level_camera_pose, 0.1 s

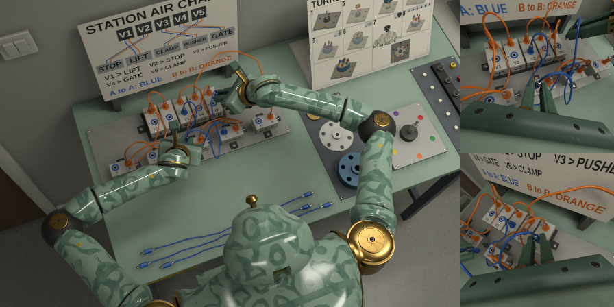R 12 1346 759, -60 73 33, 49 0 87, 12. L -78 1361 621, 11 73 67, 99 0 -17, 12. Base. Camera 1461, 3 92 39, 100 -3 0
R503837440440573533549500587012 L480840405511573567599500483012 B500500500

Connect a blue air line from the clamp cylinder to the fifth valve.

R501840440440573534549500587000 L481843407511573568599500483000
